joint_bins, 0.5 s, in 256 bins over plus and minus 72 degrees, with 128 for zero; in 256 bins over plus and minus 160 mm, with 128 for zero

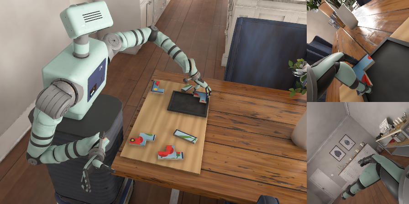R joints -18 11 -11 144 65 97 -50, 299 -408 983, 83 -54 13, -54 -84 2, 81, tips 13 -10 103, 18 89 104, 3 90 105. L joints 60 78 -70 93 69 -44 59, 571 385 820, 0 0 -100, -100 -1 0, 74, tips 12 4 104, 17 -83 106, 3 -83 105. Torso joints 215. Base. Camera 572 -854 1733, -18 76 -63, 97 25 3

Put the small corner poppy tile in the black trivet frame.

128 128 128 128 128 128 128 255 128 128 128 128 128 128 128 128 128 124 127 129 126 127 137 126 187 128 128 128 128 128 128 128 128 128 128 128 128 128
